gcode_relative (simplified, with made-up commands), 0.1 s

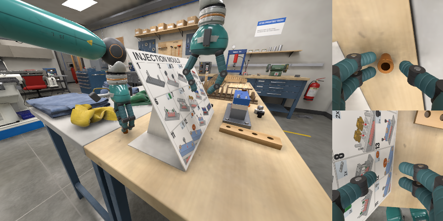R 539 -55 1023, 1 1 -100, -29 -96 -1, 30, tips 0 -24 145, 12 23 147, -12 23 147. L 536 207 884, 0 1 -100, 66 75 1, 31, tips 0 25 145, 12 -23 146, -12 -23 146. Base. Head 7 22. Camera 200 11 1079, 92 11 -37, 12 -99 0

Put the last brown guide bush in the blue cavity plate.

T1 G91 G1 X0.0 Y0.0 Z0.0 A0.0 B0.0 C0.0 S29.8
T2 G91 G1 X0.0 Y0.0 Z0.0 A0.0 B0.0 C0.0 S23.4
T2 M100 (index) 0.0 1.0 0.0
